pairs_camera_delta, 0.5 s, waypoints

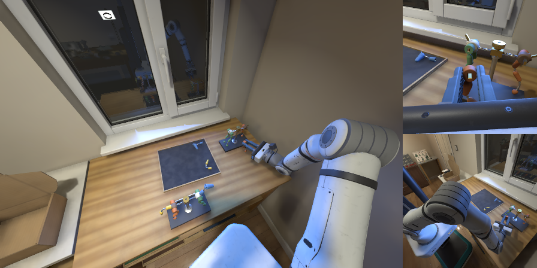R 258 52 779, -65 -46 60, 72 -62 31, 18. Base. Head 52 47. Camera 1547, 0 -68 -73

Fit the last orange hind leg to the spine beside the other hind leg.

position x=+53 y=-54 z=+57 rotation rx=+0.8 ry=+3.5 rz=+23.0 grip=-18 | base forward=+0 left=+0 turn_left=+0.0 | head pan=-0.1 tilt=+0.0
